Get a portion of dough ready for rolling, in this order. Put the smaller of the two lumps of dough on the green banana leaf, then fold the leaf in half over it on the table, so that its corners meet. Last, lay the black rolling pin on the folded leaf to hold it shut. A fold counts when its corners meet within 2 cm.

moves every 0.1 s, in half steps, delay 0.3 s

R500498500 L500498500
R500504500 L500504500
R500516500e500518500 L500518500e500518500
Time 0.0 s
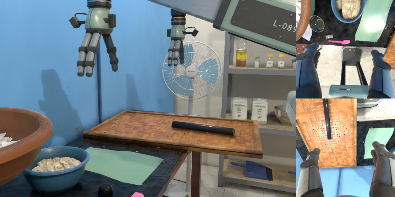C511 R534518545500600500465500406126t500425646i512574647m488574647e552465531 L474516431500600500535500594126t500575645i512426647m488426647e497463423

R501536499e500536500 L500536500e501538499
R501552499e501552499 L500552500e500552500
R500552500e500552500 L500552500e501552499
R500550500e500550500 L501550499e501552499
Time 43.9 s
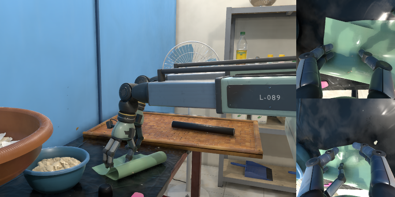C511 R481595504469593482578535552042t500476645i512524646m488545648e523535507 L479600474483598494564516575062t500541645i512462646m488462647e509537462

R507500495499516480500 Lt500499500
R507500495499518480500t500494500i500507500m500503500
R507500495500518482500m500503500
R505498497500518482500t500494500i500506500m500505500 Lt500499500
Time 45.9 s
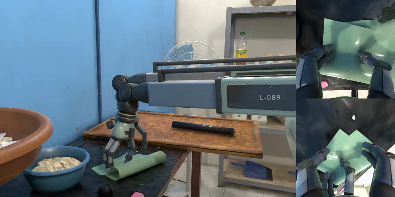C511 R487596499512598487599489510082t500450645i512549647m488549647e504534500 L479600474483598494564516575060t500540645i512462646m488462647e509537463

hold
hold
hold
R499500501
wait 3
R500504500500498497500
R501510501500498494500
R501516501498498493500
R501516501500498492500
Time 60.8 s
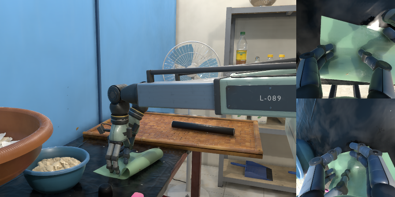C511 R473599500452585479565550557019t500481646i512518646m488517646e525543504 L480601475500600499538501593061t500540645i512462647m488461647e501538461

L497510497500498500500t500497500i500501500
L497510497501498499500
Rm500525504 L497510497503498500500
L499510499503500500500m500499500
L499510499501498499500
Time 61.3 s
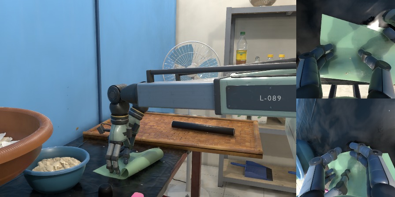C511 R473599500452585479565551557019t500481646i512518646m488518646e525543504 L480601475500600499538501593062t500540646i512461647m488462647e500538461

L499510499501496499500
L501510499501494499500i500499500
L503510497501492499500t500499499m500498501
L504510498501490499500
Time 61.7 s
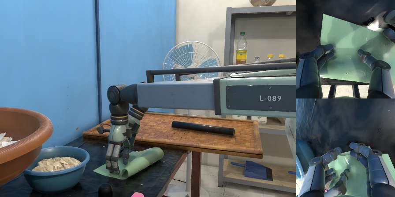C511 R473599500452585479565550557020t500481646i512518646m488518646e525543504 L480601475500600501537499593060t500539646i512462646m488462646e500538460

L504510498501488499500i500498501
L503510497501488499500
L503510497501490499500t500501500
L503510497500492497500i500497501
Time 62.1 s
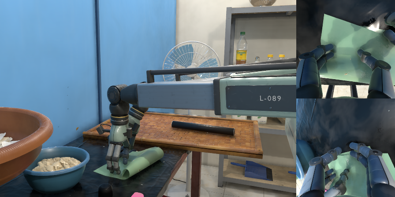C511 R473599500452585479565550557020t500481646i512518646m488518646e525543504 L481601474500600501533499594059t500538645i512463646m488462646e501538460

Li500496501m500497501
Lm500496501
Lt500501500i500495501
Lt500502501m500495502
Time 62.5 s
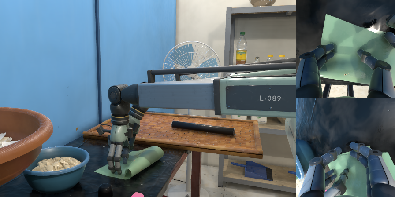C511 R473599500452585479565550557020t500481646i512518646m488518646e525543504 L481601474500600501528499596058t500538645i512464646m488463646e501538460

Rm500524505 Li500494501
hold
Li500493501m500494501
L500508497t500502500
L501504499500498500500
Rm500524504 L500500497i500493501m500493501
L501496499t500502500
L501496499499500499500i500497500
L501498499499498499500t500499500m500500499
